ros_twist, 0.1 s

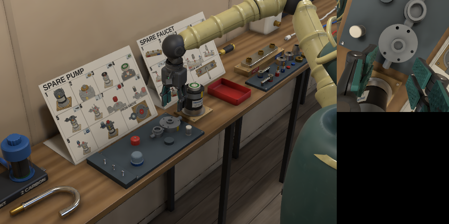R 684 -200 974, 0 -1 -100, 100 -9 0, 55. Camera 28 1120 1910, 38 -74 -55, -89 -46 0

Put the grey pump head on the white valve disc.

twist: {linear: {x: 0.013, y: 0.055, z: -0.099}, angular: {x: 0.00, y: 0.00, z: 0.00}}
gripper: {position: 0.055}
